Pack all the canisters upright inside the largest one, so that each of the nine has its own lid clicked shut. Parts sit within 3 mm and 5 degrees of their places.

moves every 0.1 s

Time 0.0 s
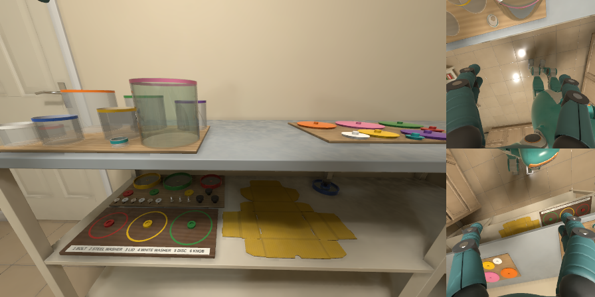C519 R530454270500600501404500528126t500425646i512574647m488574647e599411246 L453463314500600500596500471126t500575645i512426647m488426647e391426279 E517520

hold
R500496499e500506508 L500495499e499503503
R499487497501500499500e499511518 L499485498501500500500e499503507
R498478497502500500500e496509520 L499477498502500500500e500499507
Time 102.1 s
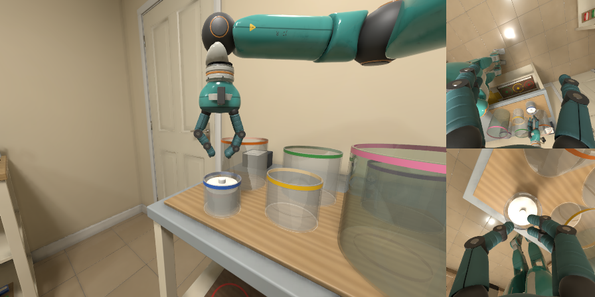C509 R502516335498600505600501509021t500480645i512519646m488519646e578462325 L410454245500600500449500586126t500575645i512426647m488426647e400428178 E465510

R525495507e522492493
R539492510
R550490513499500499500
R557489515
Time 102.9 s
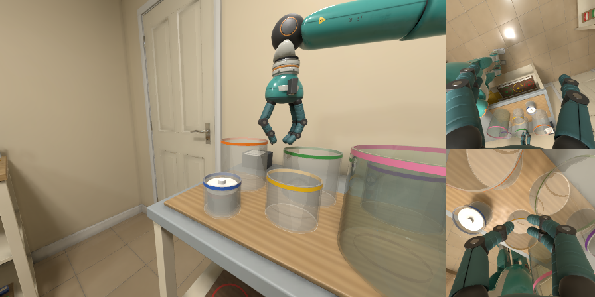C509 R545509346500600503600500509021t500480645i512519646m488519646e610455309 L410454245500600500449500586126t500575645i512426647m488426647e400428178 E465510

R564497512499500500500
R564498510
R564499509499500499500
R565500507
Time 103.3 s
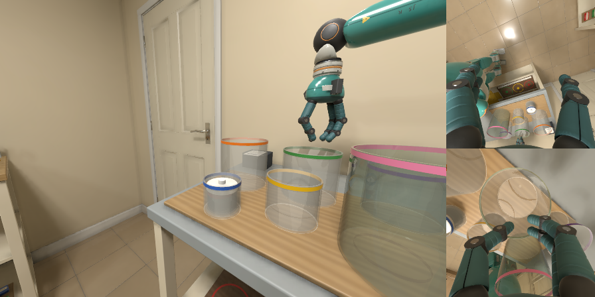C509 R572508351500600502600500509021t500480645i512519646m488519646e623450295 L410454245500600500449500586126t500575645i512426647m488426647e400428178 E465510

R565501506
R564502505499500499500e514495476
R564507503
R562513502
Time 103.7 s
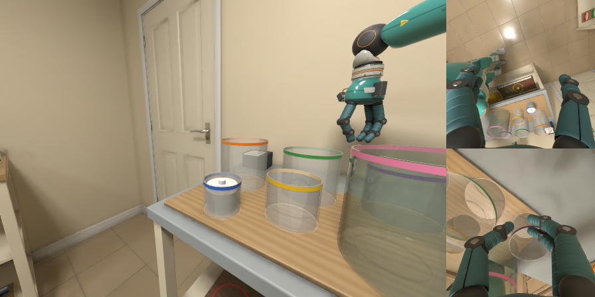C509 R600510353501600501600499509021t500480645i512519646m488519646e629447284 L410454245500600500449500586126t500575645i512426647m488426647e400428178 E465510

R562518501
R562520501500500499500
R561521500499500499500
R559521500
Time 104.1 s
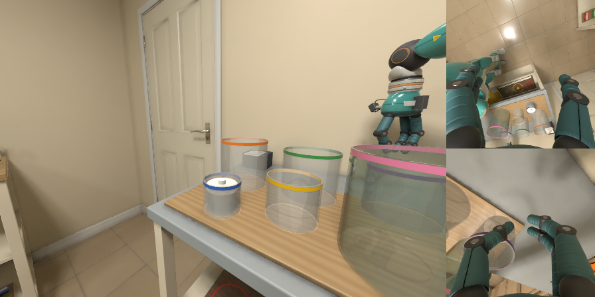C509 R627518353501600500600499508021t500480645i512519646m488519646e631446280 L410454245500600500449500586126t500575645i512426647m488426647e400428178 E465510

R553519500
R544516499
R533512499
R523509500
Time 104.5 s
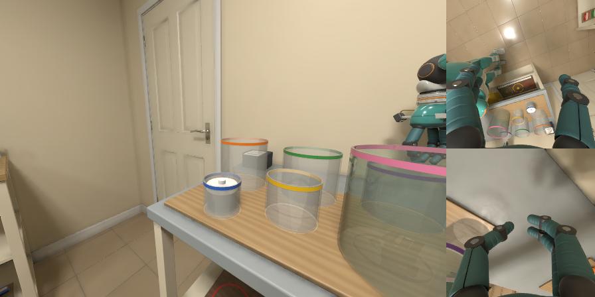C509 R647525353502600500600498509021t500480645i512519646m488519646e630448283 L410454245500600500449500586126t500575645i512426647m488426647e400428178 E465510

R513505501
hold
R501500500
hold
hold
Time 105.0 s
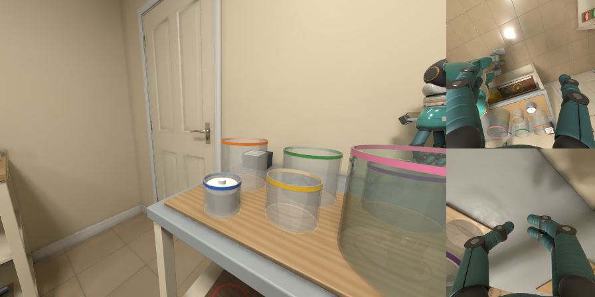C509 R650527353502600500600498509021t500480645i512519646m488519646e630449284 L410454245500600500449500586126t500575645i512426647m488426647e400428178 E465510

B497498496
B489493484
B477487468
B466481452
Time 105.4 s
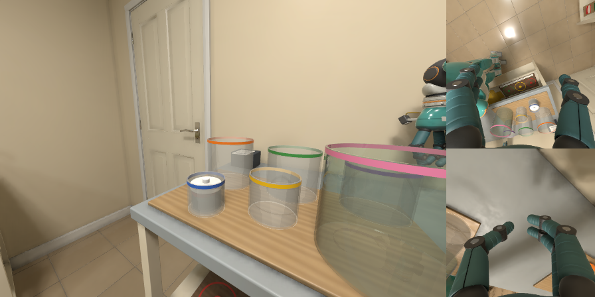C509 R650526353503600500600497509021t500480645i512519646m488519646e628448286 L409455245500600500449500586126t500575645i512426647m488426647e399428176 E465510

B457477441
B451474434
B450473431
B453475434
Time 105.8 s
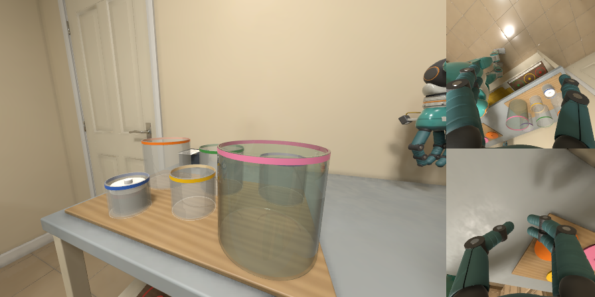C509 R650527353502600500600498509021t500480645i512519646m488519646e625449288 L410454245500600500449500586126t500575645i512426647m488426647e397428176 E465510

B458478441
B466482452
B477487467
B489493484
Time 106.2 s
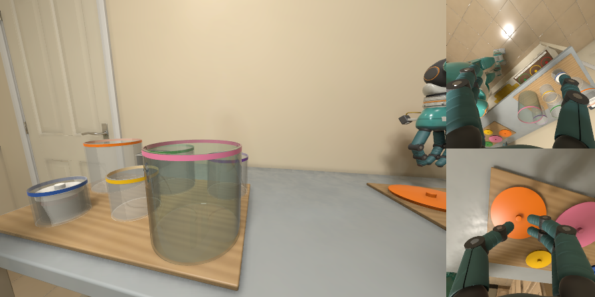C509 R650527353501600501600499509021t500480645i512519646m488519646e628449285 L410454245499600500449499586126t500575645i512426647m488426647e398428178 E465510

B496496493
B496494489
B490487479
B484480468
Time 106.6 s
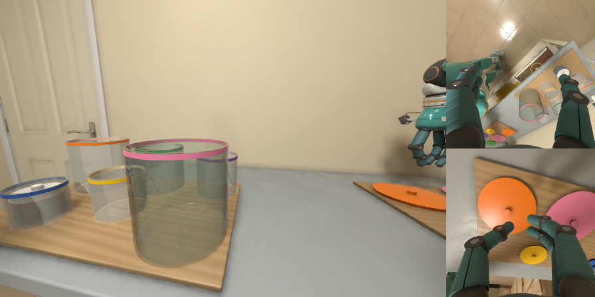C509 R650526353502600500600498509021t500480645i512519646m488519646e629448285 L409455245500600500449500586126t500575645i512426647m488426647e400428177 E465510

B479474459
B476470452
B474467448
B473466447
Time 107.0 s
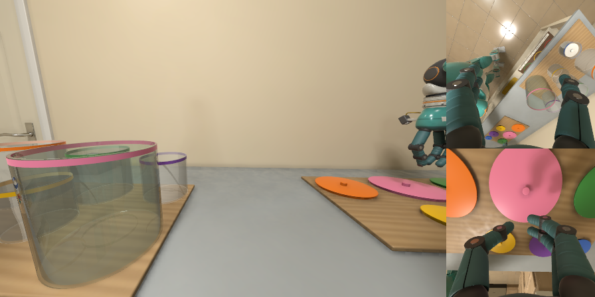C509 R650527353502600500600498509021t500480645i512519646m488519646e626448286 L410455245500600500449500586126t500575645i512426647m488426647e398428176 E465510

B473467447
B474469449
B477471452
B480474458
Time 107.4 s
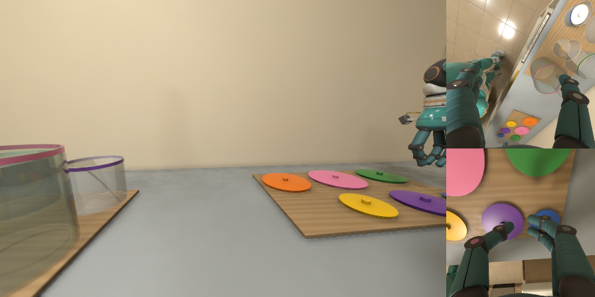C509 R650527353502600501600498509021t500480645i512519646m488519646e630448284 L410454245499600500449500586126t500575645i512426647m488426647e400428178 E465510

B484480467
B488486477
B494492487
hold
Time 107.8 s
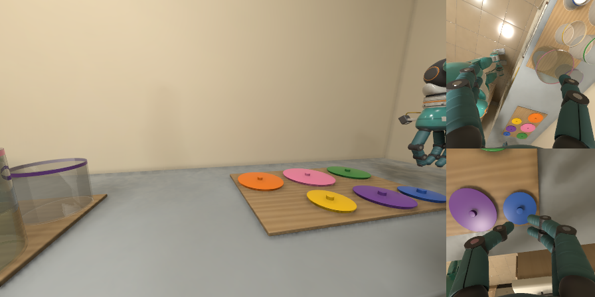C509 R650527353502600501600498509021t500480645i512519646m488519646e629449284 L410454245499600500449500586126t500575645i512426647m488426647e399428178 E465510

hold
hold
hold
hold
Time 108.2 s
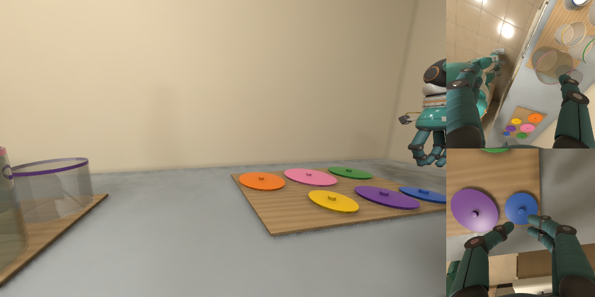C509 R650527353502600500600498509021t500480645i512519646m488519646e630448284 L410454245500600500449500586126t500575645i512426647m488426647e400428178 E465510

hold
hold
hold
hold
hold
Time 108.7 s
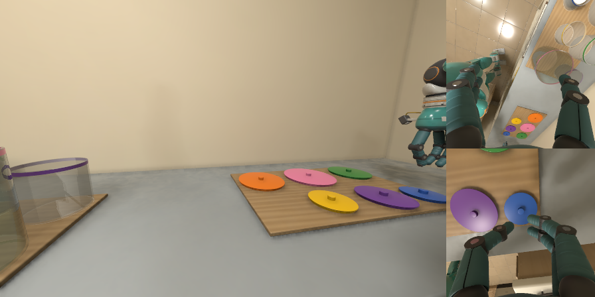C509 R650527353502600500600498509021t500480645i512519646m488519646e630448284 L410454245500600500449500586126t500575645i512426647m488426647e400428178 E465510

R500509499
R500519499
R500529499
R500534499
